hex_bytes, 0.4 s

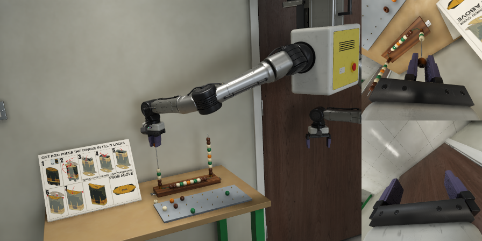R 692 653 1823, 0 100 0, -99 0 14, 94. L -165 491 1584, 0 100 0, -86 0 51, 19. Base. Camera 1503, -2 24 97, 100 9 0

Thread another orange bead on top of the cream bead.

80080080080080080000080180088B800800800D72800800800
